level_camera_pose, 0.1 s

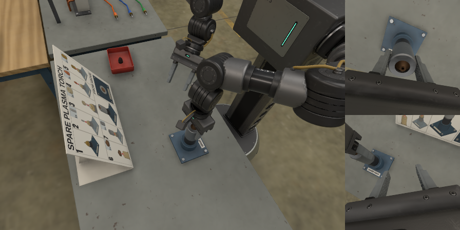R 68 594 521, -33 78 -54, -86 0 52, 58. L 128 657 362, 0 100 0, -53 0 85, 51. Camera 1629, 7 84 54, 100 -8 0
R517648380467578446414500552058 L532664340500600500447500585051

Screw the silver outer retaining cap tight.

L532664340500600500486500599041
